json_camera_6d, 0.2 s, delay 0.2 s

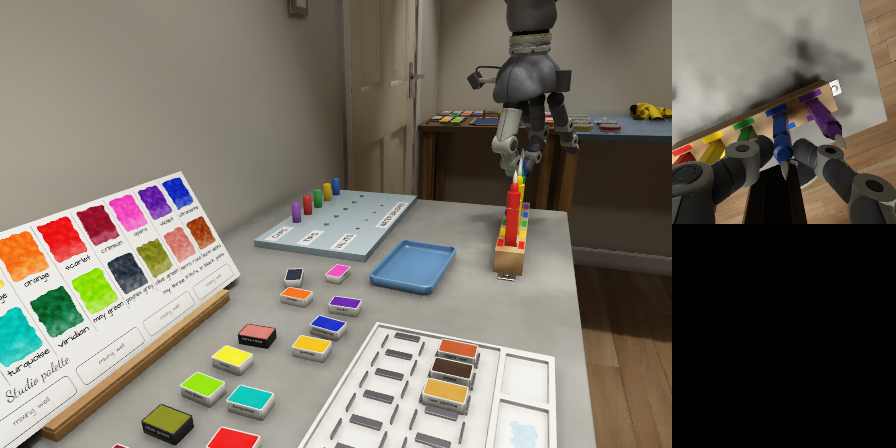R 312 -100 767, 8 93 37, 76 -30 58, 15, tips 0 -21 176, 30 124 158, 0 18 178, -30 121 161. Base. Camera 302, -4 -94 -34
{"arm": {"position": [0.312, -0.100, 0.767], "rotation": [-0.646, -0.233, 0.727, 0.759, -0.296, 0.580], "gripper": 0.015, "thumb": [0.000, -0.021, 0.176], "index": [0.030, 0.124, 0.158], "middle": [0.000, 0.018, 0.178], "ring": [-0.030, 0.121, 0.161]}, "base": [0.000, 0.000, 0.000]}

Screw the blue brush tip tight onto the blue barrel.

{"arm": {"position": [0.313, -0.100, 0.767], "rotation": [-0.637, -0.235, 0.734, 0.767, -0.293, 0.571], "gripper": 0.000, "thumb": [0.000, -0.013, 0.173], "index": [0.030, 0.119, 0.162], "middle": [0.000, 0.007, 0.174], "ring": [-0.030, 0.119, 0.162]}, "base": [0.000, 0.000, 0.000]}
